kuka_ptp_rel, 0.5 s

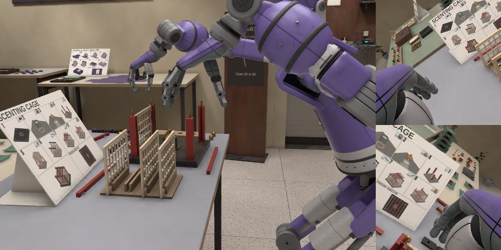R joints 129 28 -83 85 65 -80 58, 644 -74 270, 1 0 -100, 100 0 1, 25, tips 15 27 125, 24 66 126, 7 67 125, -10 41 65. L joints -32 76 101 119 93 -90 15, 368 440 325, 0 0 -100, -100 0 0, 96, tips 15 12 123, 21 -106 124, 4 -106 125, -13 -107 122. Torso joints 361. Base. Camera 246 1229 481, 17 -95 -25, -99 -17 -2

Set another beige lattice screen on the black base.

R: PTP_REL {A1 1.66, A2 -14.25, A3 -1.33, A4 -0.42, A5 -1.15, A6 -5.47, A7 12.90}
L: PTP_REL {A1 -0.13, A2 -0.13, A3 -0.22, A4 0.13, A5 -0.10, A6 0.24, A7 -0.01}
SET_torso({t1 1.5})
